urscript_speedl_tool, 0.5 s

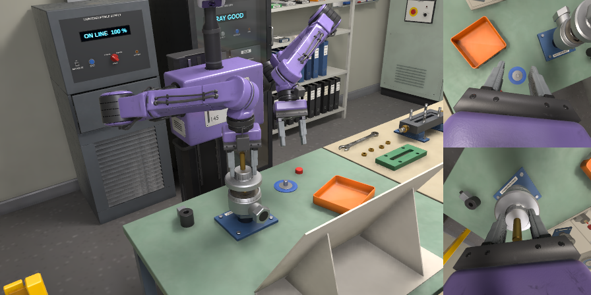R 23 497 877, 0 100 0, 100 0 5, 47. L 182 501 1037, 2 85 -53, -100 0 -4, 52. Camera 666, -3 44 90, 100 7 0

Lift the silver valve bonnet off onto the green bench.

speedl(in_tool([-0.103, -0.122, -0.030, 0.00, 0.00, 1.79]), a=5) # right
rq_move(154) # right
speedl(in_tool([0.146, 0.150, 0.044, -0.13, 0.00, 0.21]), a=5) # left
rq_move(115) # left
